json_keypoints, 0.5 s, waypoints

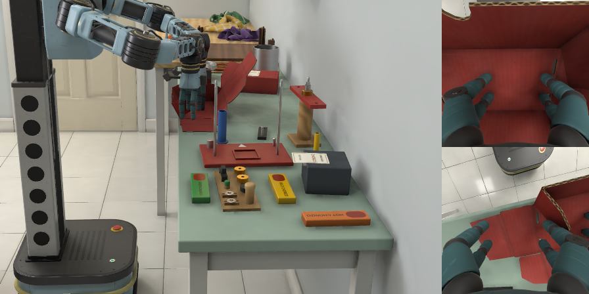R 417 -150 44, 1 0 -100, 24 97 1, 84, tips 19 -49 131, 19 51 131, -19 49 131, -19 -49 131. L 449 38 16, 0 0 -100, 4 100 0, 76, tips 19 47 131, 19 -45 131, -19 -45 131, -19 49 131. Base. Camera 327 -2090 644, 9 93 -35, 100 -9 2
{"right": {"points": [415.3, -150.6, 164.0, 404.4, -200.5, 43.7, 429.5, -99.9, 44.4], "thumb": [18.6, -49.2, 130.7], "index": [18.6, 50.7, 130.7], "middle": [-18.6, 48.6, 130.9], "ring": [-18.6, -48.7, 131.1]}, "left": {"points": [449.0, 38.6, 136.5, 450.6, 86.1, 16.4, 447.1, -9.6, 16.6], "thumb": [18.8, 47.1, 131.1], "index": [18.6, -44.8, 131.0], "middle": [-18.6, -45.4, 131.1], "ring": [-18.6, 49.3, 131.0]}, "base": [0.0, 0.0, 0.000]}

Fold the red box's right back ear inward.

{"right": {"points": [487.0, -229.6, 181.1, 509.7, -277.1, 61.6, 491.8, -175.7, 62.3], "thumb": [18.6, -49.4, 130.7], "index": [18.6, 49.7, 130.6], "middle": [-18.6, 49.0, 130.8], "ring": [-18.6, -49.1, 131.1]}, "left": {"points": [448.8, 40.1, 121.8, 449.5, 81.0, 1.9, 446.9, 0.1, 1.7], "thumb": [18.7, 38.2, 132.1], "index": [18.6, -43.8, 132.2], "middle": [-18.6, -33.4, 132.3], "ring": [-18.6, 48.7, 131.1]}}
